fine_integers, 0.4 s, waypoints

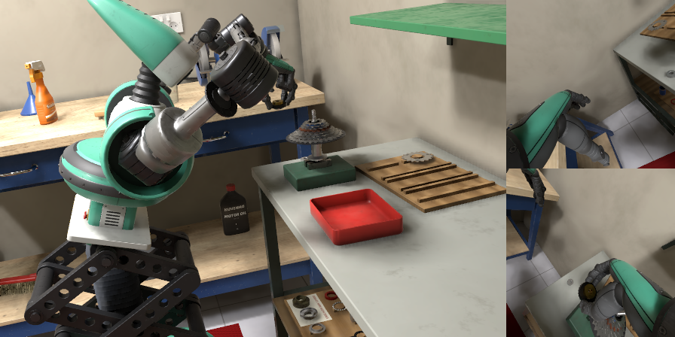R 452 5 1006, 1 1 -100, 92 39 1, 34, tips 15 22 124, 24 71 125, 6 72 125, -10 42 56, -22 42 51. L 452 298 985, 0 -1 -100, -100 0 0, 96, tips 15 12 123, 21 -106 124, 4 -106 125, -13 -107 122, -28 -104 102. Base. Camera 109 -1364 1315, 18 93 -32, 97 -22 -12
45245,516,100598,17395,26136,126,3412,1539,2231,12430,2359,7107,12523,574,7179,12516,-996,4242,5605,-2186,4184,5069,45242,29796,98506,22197,-22170,98,9600,1510,1199,12309,2107,-10568,12422,400,-10623,12529,-1252,-10688,12155,-2813,-10440,10220,0,0,0

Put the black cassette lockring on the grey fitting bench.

44053,2706,88913,18069,25682,101,1914,1727,4348,11826,2256,6012,12249,546,6207,12200,-1007,4260,5594,-2150,4186,5056,45259,29782,98464,22196,-22167,92,9600,1510,1199,12309,2107,-10568,12422,400,-10623,12529,-1252,-10688,12155,-2813,-10440,10220,-11,19,3
